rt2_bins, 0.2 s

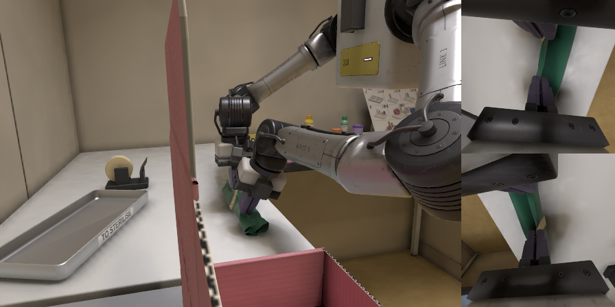R 401 43 69, 2 0 -100, 99 13 2, 1. L 388 133 45, 36 -30 -88, -93 -12 -34, 2. Base. Camera 464 819 313, -7 -97 -21, -100 7 -3

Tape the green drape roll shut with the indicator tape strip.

0 124 128 125 130 122 128 255 128 128 128 128 128 128 255 128 128 128
